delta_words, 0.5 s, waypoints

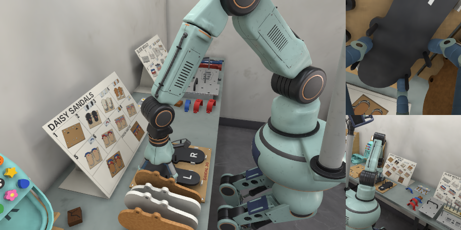R -48 555 492, -1 100 1, -26 1 -97, 80, tips 0 -55 146, 41 22 146, -37 19 146. Base. Camera 587, -1 54 84, 100 1 0

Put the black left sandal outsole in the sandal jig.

R right 1 down 14 near 2 tipnear 1 ccw 2 close 15t499514499i496495499m510489497 B500500500
